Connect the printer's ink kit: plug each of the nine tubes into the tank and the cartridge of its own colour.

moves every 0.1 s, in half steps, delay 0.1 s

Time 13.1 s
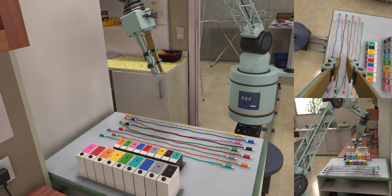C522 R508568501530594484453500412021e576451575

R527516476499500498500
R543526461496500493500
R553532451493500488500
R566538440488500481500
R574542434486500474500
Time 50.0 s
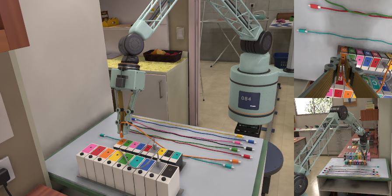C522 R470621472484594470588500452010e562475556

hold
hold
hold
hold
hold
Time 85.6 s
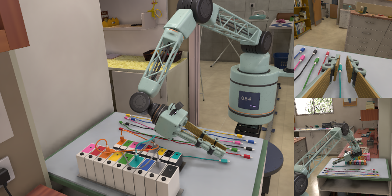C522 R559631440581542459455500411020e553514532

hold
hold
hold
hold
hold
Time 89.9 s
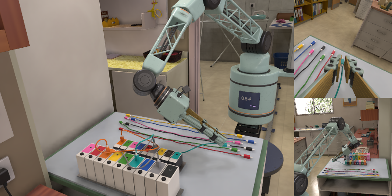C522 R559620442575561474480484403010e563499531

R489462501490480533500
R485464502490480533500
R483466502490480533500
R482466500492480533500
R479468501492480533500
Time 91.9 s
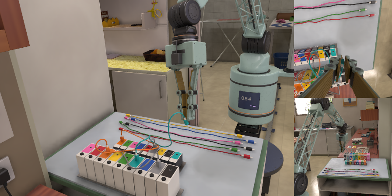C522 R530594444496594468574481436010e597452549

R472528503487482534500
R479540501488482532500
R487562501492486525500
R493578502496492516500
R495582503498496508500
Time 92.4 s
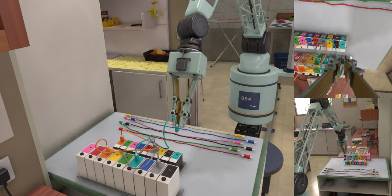C522 R524603444477587456587497451010e598451550

R499572504
R499554504
R502542500
R501524502
hold
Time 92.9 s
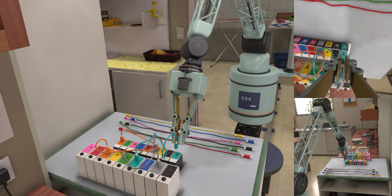C522 R523620444475586455588500452010e593459543

hold
R500500500
R500502500
R500508498498500493500
R499514496494500490500
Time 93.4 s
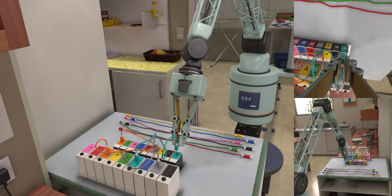C522 R523621444475586455588500452010e593459543

R498512493494500492500
R499504496
R500504498
R500512500
R500518498500500498500
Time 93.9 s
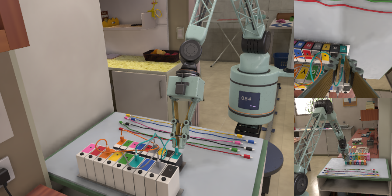C522 R523623444479585452588494452010e590461543

R500526498
R500530498502500499500
R500530498504500499500
R500528498
R500530498
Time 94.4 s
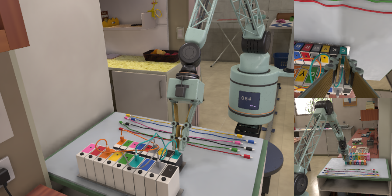C522 R523625443480585452588494452010e589463542

R500516498
R500502500500500498500
R502500500
hold
hold
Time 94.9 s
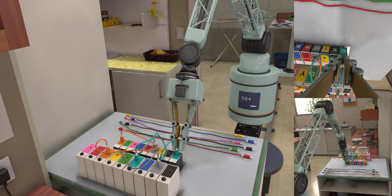C522 R523625443480585452588494452010e589463542

R500500500500500500510
hold
hold
hold
hold
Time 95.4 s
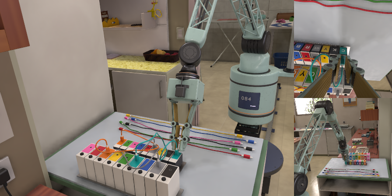C522 R523626443480585452588494452015e589463542

hold
R503492505
R505476512
R511458521
R515446532
R517432539502498500500
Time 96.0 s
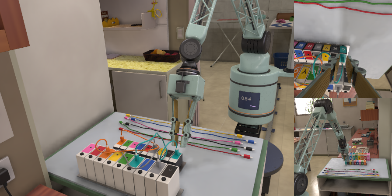C522 R524621446480585452588494452020e591459545

R519422546504498499500
R518426544508496500500
R512446534512494501500
R508464527516492500500
R504472524518492500500
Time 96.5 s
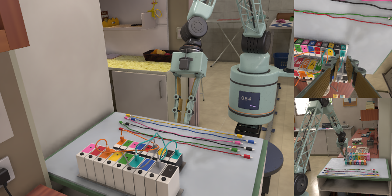C522 R529603456480587455589497454021e600446557

R503464528518492502500
R499460537524488504500
R492460548532484504500
R482466555536482505500
R474478562538484505500
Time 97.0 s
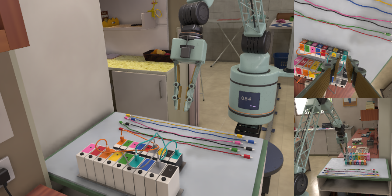C522 R529593465481593470593507464020e605441561

R466490562538484505500
R458500560537482507500
R455510557535482507500
R455514555535484507500
R453516554537484507500
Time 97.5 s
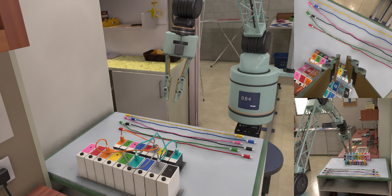C522 R520590480479598496597520484020e602444559

R452518552537482507500
R453518554537482507500
R453516554537484507500
R454516552537482507500
R454516552537482509500
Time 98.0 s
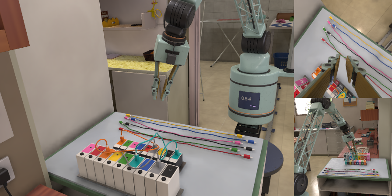C522 R509594493474595519597525504020e596451552

R455518555537482509500
R453518554537482509500
R454520552537482507500
R456520551537482507500
R454526550537482509500
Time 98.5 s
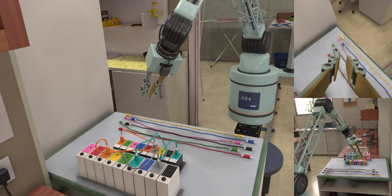C522 R497597507464584541593526527020e590460545

R456530551537482509500
R459536548537482509500
R462540546537482507500
R462544544537480507500
R465546543535480507500
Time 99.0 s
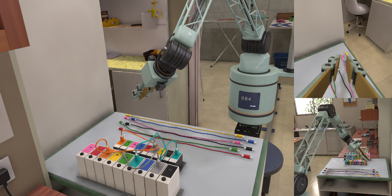C522 R485605521451564559584518550020e583472537

R468550539535482507500
R470556538535482507500
R468564537533482508500
R468566539527484507500
R470562536517490504500
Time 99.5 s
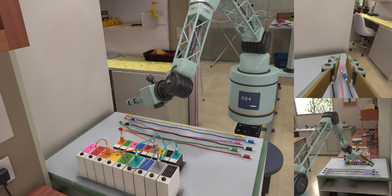C522 R476617530439544566575505565020e575488529

R474554531508496502500
R482542524504498501500
R485532519
R493518511
hold
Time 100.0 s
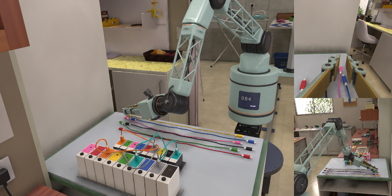C522 R469631539434535567571500570020e566501527

hold
R500500498
R500502498
R500512498
R499522498
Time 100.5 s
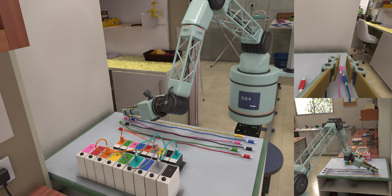C522 R469632539434535567571500570020e566501527

R499528498
R500526500502502500500
R500522500
R500518500
R500510500
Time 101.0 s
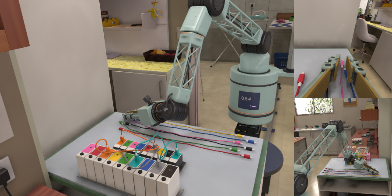C522 R469638539435534568572499569020e564507525

hold
hold
R500502500498498500479
hold
hold
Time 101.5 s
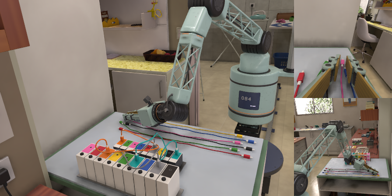C522 R469639539435534567572499570019e564507524

hold
R500500500
R500486500
R500466500
R500442500496504499500
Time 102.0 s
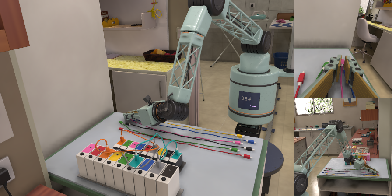C522 R469637539434534567571500570010e565507525

R500426500492508500500
R500422498482512498500
R501426496472518495500
R502432490468520494500
R504438483466522496500
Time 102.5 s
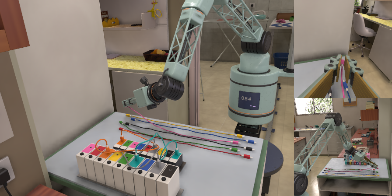C522 R469619538441546567578508562010e569490533

R506444475466520496500
R506450467466520496500
R509458457467520494500
R513466450467520494500
R514474446466520496500
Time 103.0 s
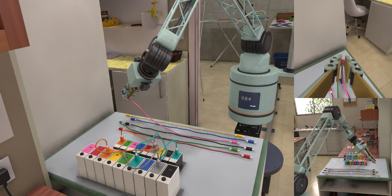C522 R471605529456567559588521542010e574475542

R514478444466520496500
R513484441464520495500
R513486439464520495500
R515488440464520495500
R515488440464520495500
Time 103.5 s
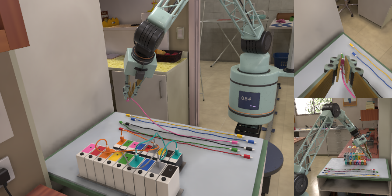C522 R475600514468584544595527518010e576469547

R515488440464518495500
R515488442465518493500
R513486439465520493500
R513486439463520493500
R515488440464520495500
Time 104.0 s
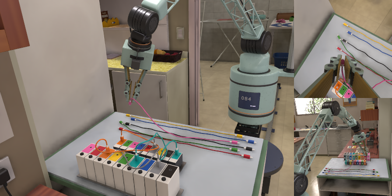C522 R479596498478595522597524493010e577465551

R515488442464520495500
R515490440464520495500
R515492440462520495500
R515500440462518495500
R515510442462518495500
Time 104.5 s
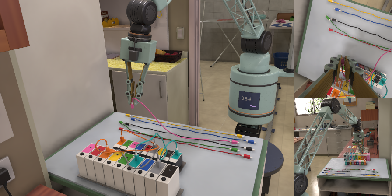C522 R483593483482598499594517471010e578461555

R514530446464520495500
R514552454464520495500
R510576469472514497500
R503590486482508498500
R503590497
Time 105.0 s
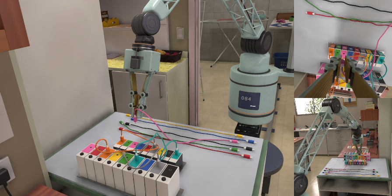C522 R486605470483595472588502453010e577460557

R501580502
R501560502
R500544500
R498528491
R494512484
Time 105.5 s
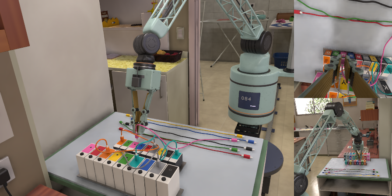C522 R486621470484594470588500452010e571468554

R489504479500500500500
R487500478
R487500476
R487500478
R491502485
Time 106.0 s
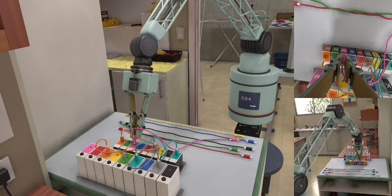C522 R483622464484594471588500452010e569472551

hold
hold
hold
R506500510498500501500
R510500517495500503500
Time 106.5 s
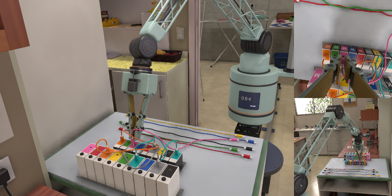C522 R482622463484594470588500452010e568473550

R509500515495500503500
R502504507
R500508500
R500510500
R500516500502500499500
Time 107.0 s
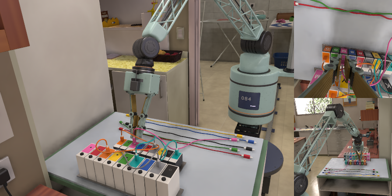C522 R483623465482593468588500452010e569471552

R500524500
R500530498
R500534498502500499500
R499538498505500497500
R500530500
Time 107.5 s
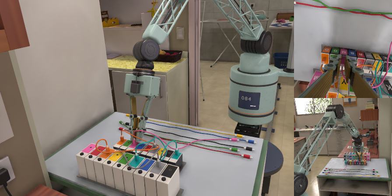C522 R483625465482593467588500452011e568472551

R500516500505500497500
R501500502502500499500
R501496502
hold
hold
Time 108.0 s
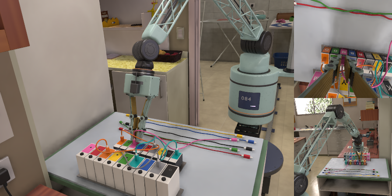C522 R483625465483594469588500452010e568472551

R500498502498500501510
hold
hold
hold
R502498500
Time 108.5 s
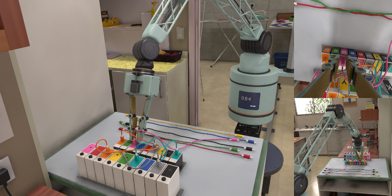C522 R483625465482593468588500452020e568472551

R505484505
R508466510
R510442519
R513428524
R519410532503502495500
